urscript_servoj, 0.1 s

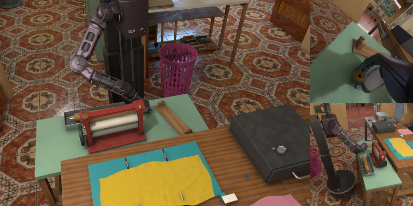R joints 39 47 -77 98 63 -34 -19, 408 -94 15, 0 1 -100, 42 91 1, 24, tips 13 21 104, 20 58 105, 5 57 105, -8 33 51, -18 33 46. Torso joints 744. Base. Camera 1430 -571 1080, -66 35 -66, 46 89 2
servoj([0.6750, 0.8170, -1.3483, 1.7108, 1.1062, -0.5936, -0.3251])
rq_move(180)
set_thumb([0.013, 0.021, 0.104])
set_index([0.020, 0.058, 0.105])
set_middle([0.005, 0.057, 0.105])
set_ring([-0.008, 0.033, 0.051])
set_little([-0.018, 0.033, 0.046])
set_torso([0.744])
set_base([0.000, 0.000, 0.0000])

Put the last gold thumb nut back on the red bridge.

servoj([0.6841, 0.8266, -1.3421, 1.7338, 1.1039, -0.6104, -0.3104])
rq_move(226)
set_thumb([0.015, 0.043, 0.097])
set_index([0.018, 0.047, 0.102])
set_middle([0.004, 0.047, 0.101])
set_ring([-0.008, 0.033, 0.049])
set_little([-0.017, 0.033, 0.044])
set_base([0.000, 0.000, -0.0001])
